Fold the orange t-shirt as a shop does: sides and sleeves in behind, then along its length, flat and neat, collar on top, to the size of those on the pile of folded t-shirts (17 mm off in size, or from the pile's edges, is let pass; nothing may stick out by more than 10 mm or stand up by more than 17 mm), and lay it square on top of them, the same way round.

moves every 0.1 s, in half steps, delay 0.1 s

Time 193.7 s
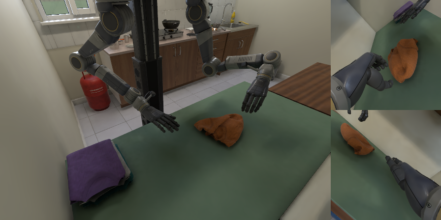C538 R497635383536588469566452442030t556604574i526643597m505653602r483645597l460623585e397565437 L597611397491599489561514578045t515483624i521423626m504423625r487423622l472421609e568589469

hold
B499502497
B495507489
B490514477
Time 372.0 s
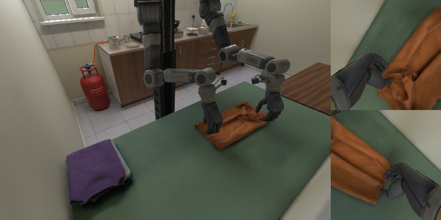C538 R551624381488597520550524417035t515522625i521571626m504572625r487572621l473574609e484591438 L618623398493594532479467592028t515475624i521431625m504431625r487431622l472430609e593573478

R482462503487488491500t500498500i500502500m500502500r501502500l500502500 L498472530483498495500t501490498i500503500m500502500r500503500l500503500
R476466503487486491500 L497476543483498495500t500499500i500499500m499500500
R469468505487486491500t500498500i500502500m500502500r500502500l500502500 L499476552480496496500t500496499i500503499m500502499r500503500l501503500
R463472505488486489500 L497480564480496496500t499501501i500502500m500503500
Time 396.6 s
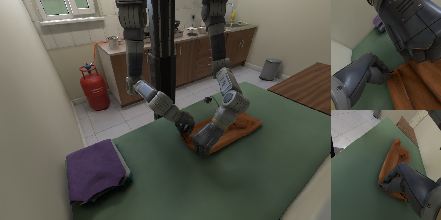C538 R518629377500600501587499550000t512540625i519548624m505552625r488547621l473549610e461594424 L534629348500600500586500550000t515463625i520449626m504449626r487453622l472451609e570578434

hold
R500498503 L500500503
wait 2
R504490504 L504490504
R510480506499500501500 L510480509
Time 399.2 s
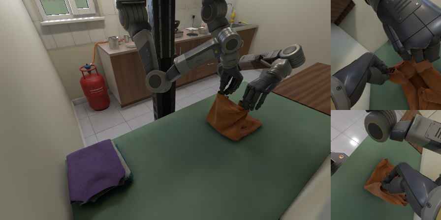C538 R568592405476596487583527548000t511540625i519547624m505552625r488547621l473549610e494574396 L584593377476596486583528549000t515462625i520448626m504451625r487453622l472451609e586585453

R556528536496500504500 L558528538498500506500
R553532536496500504500 L555532535496500504500
R550536534496500504500 L550536534496500504500
R549540532497500503500 L549540532496500504500
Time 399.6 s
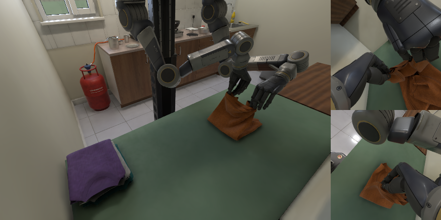C538 R581599413471595484582533548000t511540625i519547624m505552625r488547621l473549610e505570399 L597599385471594484582533547000t515462625i520448626m504451625r487453622l472451609e589585456

R546544530497500503500 L546546530497500503500
R544550528497500503500 L544550528499500504500
R543552527 L541552529
R537552525497500500500 L538552526499500501500
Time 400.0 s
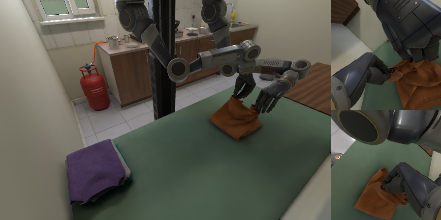C538 R592609420468593482580537547000t511540625i519547624m505552625r488547621l473549610e514566405 L608610391467593482580537547000t515462625i520448626m504451625r487453622l472451609e592585459

R530548521 L530548521
R522542517 L522540517
R516530512 L516530512
R509518508 L509520508
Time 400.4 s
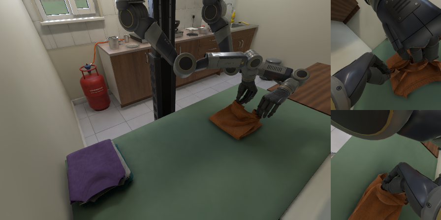C538 R600620424467592481580538546000t511540625i519547624m505552625r488547621l473549610e520564412 L615621396466592481580539546000t515462624i520448626m504451625r487453622l472451609e596584460

R503508505
R499502501 L499500501
hold
hold
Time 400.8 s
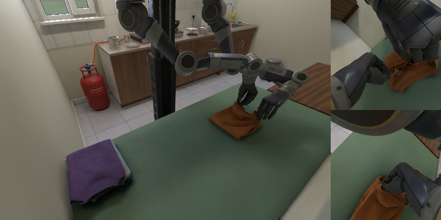C538 R602623425467593481580538546000t511540625i519547624m505552625r488547621l473549610e522563413 L617624397467592481580538546000t515462624i520448626m504451625r487453622l472451609e597583460

hold
hold
R496498502 L497498500
L496498499
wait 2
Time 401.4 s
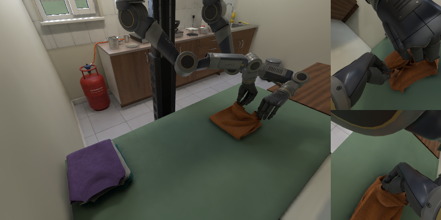C538 R601623425468593481580537546000t511540625i519547624m505552625r488547621l473549610e522563413 L617624397467592481580538546000t515462624i520448626m504451625r487453622l472451609e597583460

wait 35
R497500503 L500500503
R499504507501500499500 L504504504
R501508511503500497500 L509510502
R501512514 L510514504
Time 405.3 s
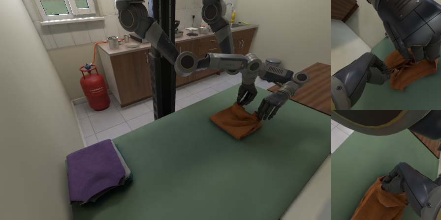C538 R602624426468593482580537547000t511540625i519547624m505552625r488547621l473549610e522563414 L618625397467592481580538546000t515462624i520448626m504451625r487453622l472451609e597583460

R504518514501500496500 L510518506
R504522511 L507524507
R502522507 L504522504
R500520506501500499500 L503520503
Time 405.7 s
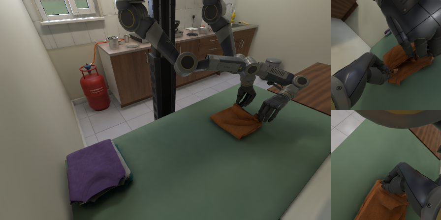C538 R603628428470594483581535547000t511540625i519547624m505552625r488547621l473549610e522564415 L620630398466592481580539546000t515462624i520448626m504451625r487453622l472451609e600581459

R499514504 L500516503
R499510501 L499510501
R499504501
hold
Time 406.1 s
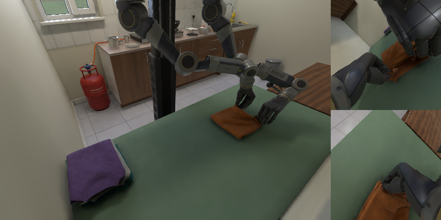C538 R603631429470594484581534547000t511540625i519547624m505552625r488547621l473549610e522564417 L621633398467592481580538546000t515462624i520448626m504451625r487453622l472451609e601580459

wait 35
L497498503
R499498501 L497498503501500499500
R499496501500500497500t505520492i501494497m500496498r500502500l499503500 L499498501t502481493i500510496m500502498r500498500l500497500
R500496503501500496500t504508497i501501500m499500500r500506500l500505500 L500498503501500496500t501492497i501502498m500497499r500493500l499494500
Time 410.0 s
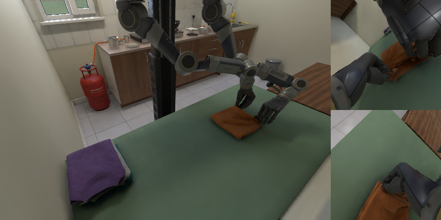C538 R604631429470594483581534547000t511540625i519547624m505552625r488547621l473549610e522564417 L621633398467593482580538547000t515462624i520448626m504451625r487453622l472451609e601580459

R500496503t504496499i501511501m499506500r500511501l499509500 L500496503t500502500i501493500m500491500r500492500l499486501
R500494506503500497500t504499499i501509501m500503500r500506500 L500496503501500496500t500502500i500496500m500494501r500492500l500493500
R500494506504500496500t505493500i501515499m500508500r500508500l500508500 L502496504503500497500t499507501i500492500m500491501r500491500l501494499
R500496503m500504500r500504500 L502496504503500497500t500505500i500495500m500496500r500494500l501497499
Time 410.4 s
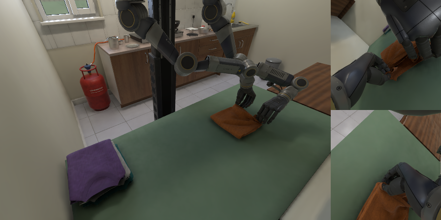C538 R604631430473595485582531548003t514538624i521555625m504556625r488556622l472557610e522565417 L622632399470594483581535547005t515463624i521443626m504443625r487444622l472441610e600581459

R500498503501500496500t502491500i500508500m500506500r500506500l500507500 L502494504502500494500t500506500i500494500m500495500r500494500l501494500
R500496503502500494500t500495500m500504500r500505500l500506500 Lt500503500i500497500r500497500
R499496504m500504500r500505500l500505500 L499496504503500497500t500504500i500496500m500496500r500496500l500495500
R500496503501500496500t499497500i500502500m500504500r500505500l500504500 L502496504504500496500t500503500m500497500r500496500l500496500
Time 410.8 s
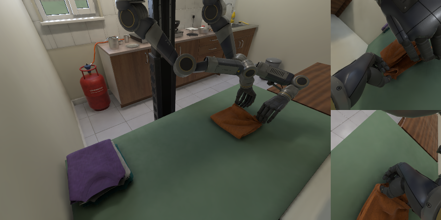C538 R605630430476596487583527548020t516529624i521565625m504563625r488564622l472566610e520566416 L623632399472595484582532548017t515469624i521437625m504437625r487437622l473435609e600581460

R500496503502500494500t499498500r500503500 L502496504t500504500i500497500m500497500r500496500l500496500
R499496501t499498500i500502500r500502500l500502500 L500496503501500496500i500497500m500497500
L500496503i500498500
R499498501501500499500
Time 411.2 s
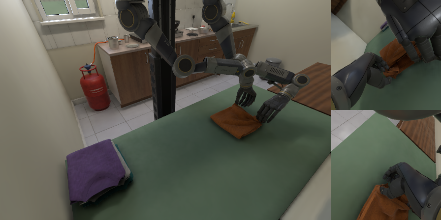C538 R606630431478597488584525549025t515527624i521567625m504567625r488567622l472569610e519567416 L624631400475596486583528548025t515473624i521433625m504433625r487433622l473431609e600581460

hold
hold
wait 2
R499494504501502499500t500499500m500501500r500501500l500501500 L500492503501500496500t500501500r500499500l500499500
R505486507502502494500t500498500i500502500m500502500r500502500l500502500 L506486505502500494500t500502500i500498500m500499500r500498500l500498500
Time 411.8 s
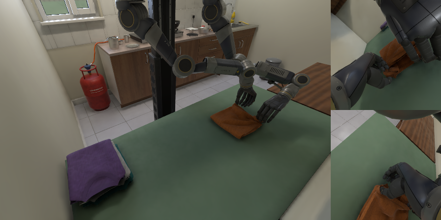C538 R606630431479597488584524549025t515527624i521567625m504567625r488568622l472569610e519567416 L624631400475596486583528548025t515473624i521433625m504432625r487433622l473431609e600581460

R509478508504504490500 L510480509505500491500
R510472509505506488500t500498500i500502500m500502500r500502500l501502500 L512472511506500490500t500502500i500498500m500498500r500498500l500498500
R505464507506510487500 L512464511509498487500
R499458504508514485500t500498500i500501500m500502500l500502500e475516480 L510458509509498484500t500502500i500499500m500498500l500498500
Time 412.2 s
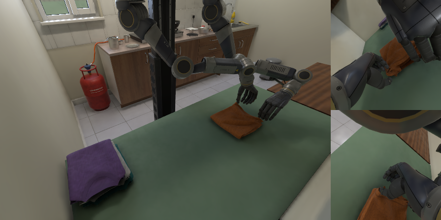C538 R608626432485598492587517547029t515525624i521569625m504569625r488570622l472571610e518568415 L627627402481598489584522549029t515475624i521431625m504431625r487430622l472429609e600582461

R492456506506516487500r500501500 L506454508509498484500i500499500r500499500l500499500
R491454508506518487500i500502500r500501500 L503452508509496487500i500499500r500499500l500499500
R491460508505518488500 L502456507508496488500i500499500r500499500
R492466506502516491500 L500462503506498490500
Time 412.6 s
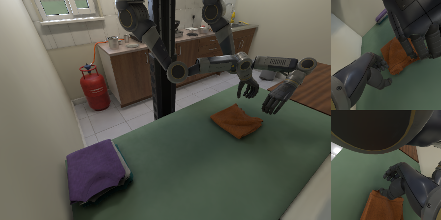C538 R608616434495600498593506536032t514523624i521570625m504571625r488571622l472573610e512573412 L629618404493600496585508552032t515477624i521430625m504429625r487429622l472427609e599582462

R492474506502510494500 L499472501504500493500
R493484505503506497500 L499480501504498496500
R496492502501504499500
hold
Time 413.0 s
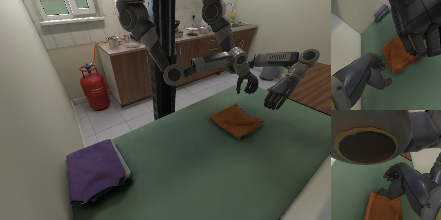C538 R607611435500600501596500528033t514523624i521571625m504571625r488571622l472573610e508575412 L630612404499600500584501554032t515477624i521429625m504429625r487429622l472427609e600582461

L496498502
hold
R496498502t501498500i500501500m500502500r500502500l500502500 Lt500501500m500499500l500499500
R489496498499504499500 L496498499
R478496491500508497500t500495500i500504500m500505500r500504500l500505500 Li500499500r500499500
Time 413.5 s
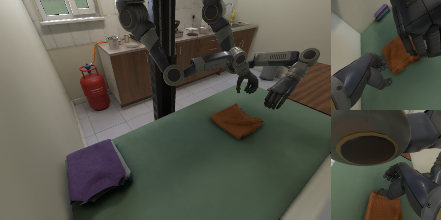C538 R607610435500600501596500527035t515522624i521572625m504572625r488573622l472574610e508576412 L630611404499600500584501554033t514477624i521429625m504429625r487429622l472426609e599582461

R465496482501514496500 L491496498500502500500
R452494473500520494500t500495500i500504500m500504500r500504500l500504500 L490496496t501501500r500499500l500499500
R438492467499524492500t500494500i500505500m500505500r500506500l500505500 L487496494
R431490463499528492500t500496500r500504500 L485494492t500501500i500499500m500499500r500499500l500499500
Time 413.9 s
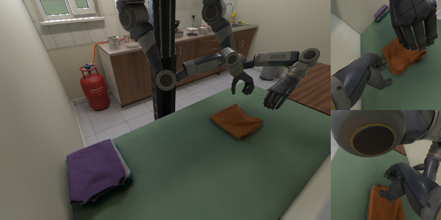C538 R599609430504600500599496515044t515517624i521576625m504577625r488577622l472579610e500581412 L629611403499600500585501553034t515478624i521428625m504428625r487428622l472426609e599582461

R429492459501530493500t500493500i500507500m500507500r500507500l500507500 L481494491499502501500t500501500
R431496458499530492500t500496500i500504500m500503500r500503500l500503499 L481496491t500501500i500499500m500499500r500499500l500499500
R431498458499530492500t500491500i500508500m500508500r500508500l501505499 L481496488t500501500
R431498458499530492500t500497500i500503500m500503500r500503500l501503500 L479496487t500501500i500499500m500499500r500499500l500499500
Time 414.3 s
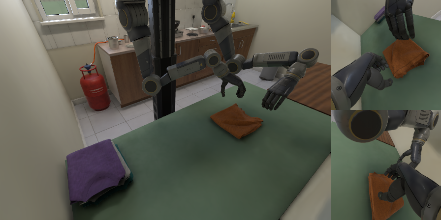C538 R584608421511599499599489492058t515510624i521583625m504583625r487584622l472585609e483590418 L625610401498600500585502552036t515479624i521427625m504427625r487426622l472425609e598582460

R432500456497528492500t500493500i500507500m500507500r500508500l501505499 L477496487499502501500t500501500
R435502453495526490500t500497500i500503500m500503500r500503500l500501500 L475496486499504501500t500502500i500499500m500499500r500499500l500499500
R439502449494524489500t500493500i500507500m500507500r500506500l499506498 L475496483499506501500t500501500
R441504443491524489500t501497500i500502500m500503500r500502500l499504499 L473496482499506501500t500501500i500499500m501499500r500499500l500499500
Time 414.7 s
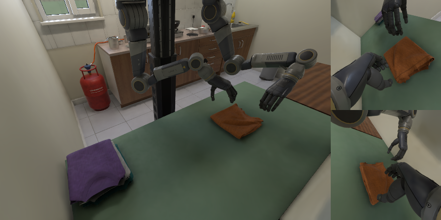C538 R570608410518598494594481471071t514504624i521590625m504590625r487591622l473591609e468595432 L620610398497600499586503550039t515480624i521426625m503426625r487426622l472424609e597583459

R444506437491524489500t501494500i500506500m500506500r500506500l500506498 L469496481499504501500t500501500
R448508435494524489500t500497500i500503500m500503500r500503500l500503499 L468496479499504501500i500499500m500498500r500499500l500498500
R452508431494524489500t500494500i500505500m500505500r500506500l500504498 L466496478499504501500t500501500m500499500
R454510425494524489500t500497500r500503500 L466496475499504501500t500501500i500499500m500499500r500499500
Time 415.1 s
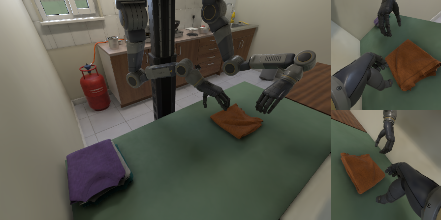C538 R558609396525596485585471456083t515498624i521596625m504596625r487596622l472596606e459594447 L614609393496600499588504547041t515481624i521425626m504425626r487425622l472422609e595583457

R457510422492524488500t500495500i500505500m500505500r500505500l500504498 L462498474499504501500t500501500
R458512420492526488500t500497500 L460498473499504501500t500502500i500499500m500499500r500498500l500499500
R461514417492526488500t500496499i500504499m500505500r500505500l500504498 L459498471499504501500
R464514414494524489500 L460496473499504501500i500499500m500499500
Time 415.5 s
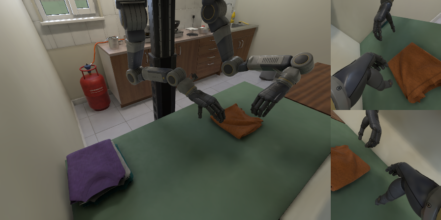C538 R549612377529592474572461443094t515492624i521602625m504601625r487602622l472601604e457593454 L606609387495600498590506544043t515483624i521424626m504424626r487423622l472421609e593583455

R468512421492522491500t500497499i500503499m500504500r500504499l500503498 L463496475499504501500
R475512435494518492500t500498500i500502500m501501500r500501499l500501499 L466498478499504501500
R483508453495512493500t500498500i500502500m501502500r500502500l500502499 L475498483
R487504470498508496500 L484498491499502501500
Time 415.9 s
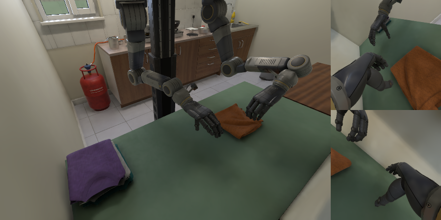C538 R543615361531589466560454435096t515489623i522605624m504605625r487605621l472601604e459594453 L598609381493600498591507541045t515483624i521423626m504423626r487422622l472421609e591583452

R493502486499506499500m500501500 L490498496
hold
hold
hold
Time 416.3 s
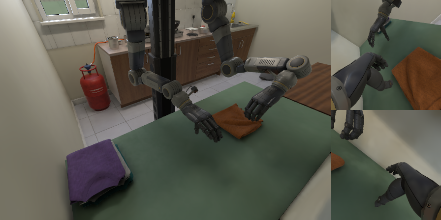C538 R542615358531588464557453433096t515488623i522606624m504606625r487607622l472605602e460594451 L596608380493600497591508541045t515483624i521423626m504423626r487422622l472421609e590583451

hold
hold
L500500503
R500500503
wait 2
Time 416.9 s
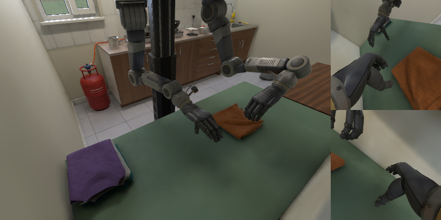C538 R542615358531588464557453433096t515488623i522606624m504606625r487607622l472605602e460594451 L597609380493600497591508541045t515483624i521423626m504423626r487422622l472421609e591583451

hold
Rt505502501i500502499m500501500
Rt534523501i501510496m500508499r500503499
Rt557554489i503525486m500520496r499512495l498504498
Rt552580468i504531478m500538484r497527486l494509493
Rt513587454i504526477m500535480r496530480l490516486
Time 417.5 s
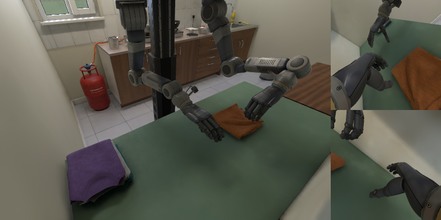C538 R542615358531588464557453433091t551511624i523618619m504616624r487611620l471605602e460594451 L597609380493600497591508541045t515483624i521423626m504423626r487422622l472421609e591583451

Rt485562464i503516484m500519487r497519486l491515485
Rt479532482i501507492m500509491r498510491l494510489
Rt487511494m500505495r499505495
Rt492505498r499504496l498503496
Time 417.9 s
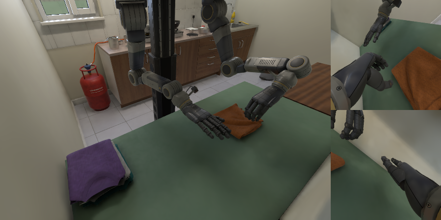C538 R542615358531588464557453433033t563599577i527643598m504650606r483641602l462620589e460594451 L597609380493600497591508541045t515483624i521423626m504423626r487422622l472421609e591583451

Ri500500499 B499503499
Rt499501500i500500499r500501499 B497510496
Rt499500500i500500499 B494522492
Rt501500499i501504495 B490533488
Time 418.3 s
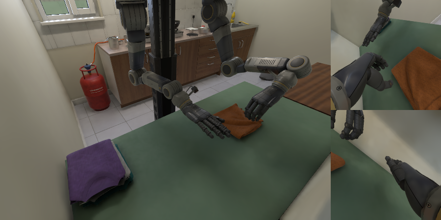C538 R542616358531588464557453433028t556603575i526639602m504654602r482645598l460621588e461594453 L597609381493600498591507540045t515483624i521423626m504423626r487422622l472421609e592583452

Rt500501499 B487543485
Rt499501499 B485551482
Rt500500499 B484557480
B483560478
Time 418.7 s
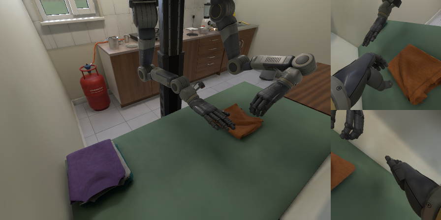C538 R552615370529588463554453430028t556604575i526640601m504654602r482645598l460621588e475594467 L607608389493600498593507536045t515483624i521423626m504423626r487422622l472421609e605583461

Rt499500500 B483561478
Rt499500500i500503496 B483560479
B484556480
B485551481
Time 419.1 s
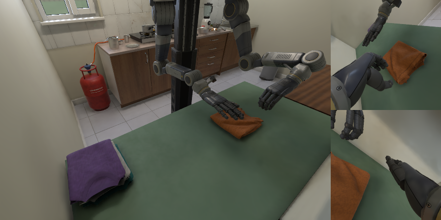C538 R567615384527588461549453427028t555604574i527640601m504654602r482645598l460621588e496594486 L623609400493600498595508530045t515483624i521423626m504423626r487422622l472421609e625583471

B488543484
Rl500503497 B490534488
B493524491
B496513495
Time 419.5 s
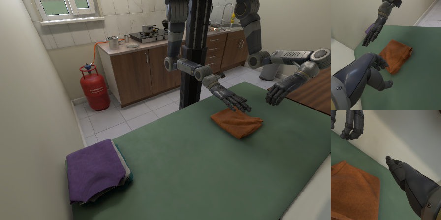C538 R578615394524588459546453425028t555604574i526640601m504654602r482645598l460622587e512594500 L635609408492600498596508525045t515483624i521423626m504423626r487422622l472421609e641583478

hold
hold
hold
Rl500499500
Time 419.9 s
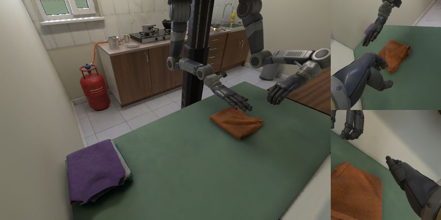C538 R579615396524588459545453424028t555604574i526640601m504654602r482645598l460624584e515594502 L637609408493600499597508524045t515483624i521423626m504423626r487422622l472421609e643583479

hold
Rl500499500
hold
hold
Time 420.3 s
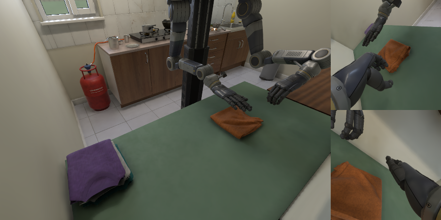C538 R579615396524588459545453424028t555604574i526640601m504654602r482645598l460623585e515594502 L637609408492600499597508524045t515483624i521423626m504423626r487422622l472421609e643583479

Rl500500501
hold
R499502501
R500508500
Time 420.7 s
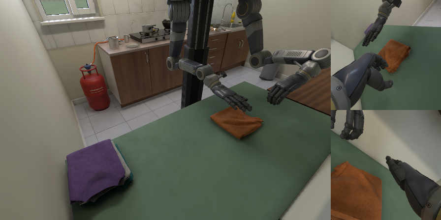C538 R579615396524588459545453424028t555604574i526640601m504654602r482645598l460623585e515594502 L637609408492600499597508524045t515483624i521423626m504423626r487422622l472421609e643583479

R500518500
R499526499
R500536497
R500544497
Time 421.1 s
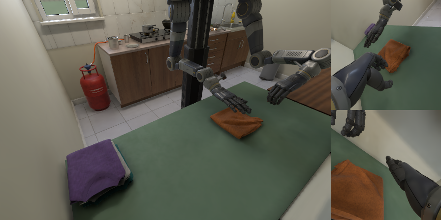C538 R579619395524588459545453424028t555604574i526640601m504654602r482645598l460623586e515594502 L637609408492600499597508524045t515483624i521423626m504423626r487422622l472421609e643583479

R500548497
R500548497499498499500
R500548497
R499550499
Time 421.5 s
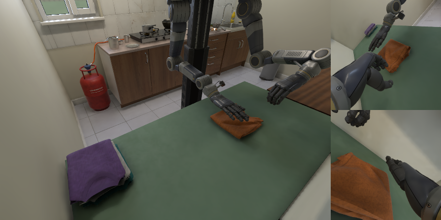C538 R580630394525588459545452425028t555604574i526641601m504654602r482645598l460622586e515594501 L637609408492600499597508524045t515483624i521423626m504423626r487422622l472421609e643583479

R499550499
R499548499
R499544501
R499538501
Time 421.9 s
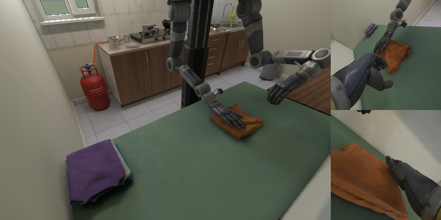C538 R580641393525588459545452425028t555604574i526641601m504654602r482645598l460622586e515594499 L637609408492600499597508524045t515483624i521423626m504423626r487422622l472421609e643583479

R499530501
R499522501
R499512501
hold
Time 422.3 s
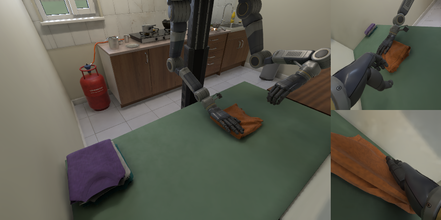C538 R580648394525588459545452425028t555604574i526641601m504654602r482645598l460622586e515595497 L637609408492600499597508524045t515483624i521423626m504423626r487422622l472421609e643583479

hold
Rt500501500
hold
R499502501
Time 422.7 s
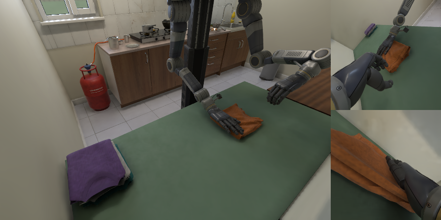C538 R580649393525588459545452425028t555604574i526641600m504654602r482645598l460622586e515595497 L637609408492600499597508524045t515483624i521423626m504423626r487422622l472421609e643583479

R499504501500498500500
R499504501t501499500
hold
R499502501i501503496
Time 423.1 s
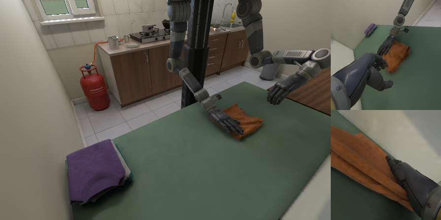C538 R580650394525588459546452425028t555604574i526641600m504654602r482645597l460622586e515595497 L637609408492600499597508524045t515483624i521423626m504423626r487422622l472421609e643583479

R499504501t500500501i501503495
Rt500500501i501503495
R500502503i500501497
R499502501i500502496
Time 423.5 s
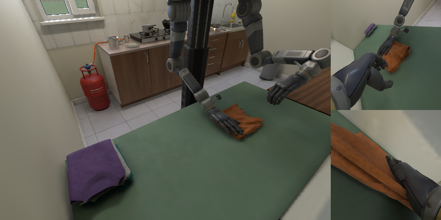C538 R580650394525588459546452425029t556604575i527642599m504654602r482645597l460622586e515595496 L637609408492600499597508524045t515483624i521423626m504423626r487422622l472421609e643583479

R499504501t501500500i501502496
Ri501502495
Rt499500500i501503493
Ri501504492
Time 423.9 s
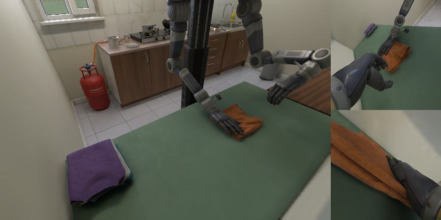C538 R580650394525588459546452425030t557604574i527643597m504654602r482645597l460622586e515595496 L637609408492600499597508524045t515483624i521423626m504423626r487422622l472421609e643583479

Ri500501500
hold
Ri500499503
Ri500498502
